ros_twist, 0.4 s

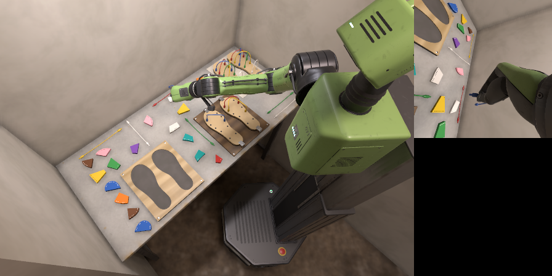R 465 -396 214, 13 -63 -77, 98 19 1, 0, tips 15 38 126, 16 52 126, 6 44 67, -10 41 60. Base. Camera 392 323 1105, -3 -49 -87, -100 5 1

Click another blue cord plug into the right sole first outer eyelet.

twist: {linear: {x: -0.021, y: -0.020, z: -0.025}, angular: {x: -0.07, y: -0.11, z: 0.24}}
gripper: {position: 0.000}
thumb: {thumb_x: 0.000, thumb_y: 0.000, thumb_z: 0.000}
index: {index_x: 0.000, index_y: 0.000, index_z: 0.000}
middle: {middle_x: 0.000, middle_y: 0.000, middle_z: 0.000}
ring: {ring_x: 0.000, ring_y: 0.000, ring_z: 0.000}
cmd_vel: {linear: {x: 0.000, y: 0.000}, angular: {z: 0.000}}
